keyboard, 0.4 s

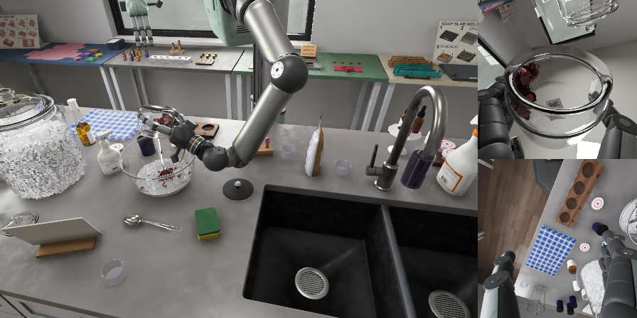R -384 301 1177, 0 100 0, 30 0 -95, 126, tips 0 -75 145, 23 74 147, 0 74 147, -23 74 147. L -269 428 769, -80 -35 48, -32 -42 -85, 101, tips 0 59 145, 23 -58 146, 0 -60 146, -23 -59 147. Base. Camera 1597, -2 62 79, 100 3 0

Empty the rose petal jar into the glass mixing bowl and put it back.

L> a7 r5 s16 i14 l7 x15
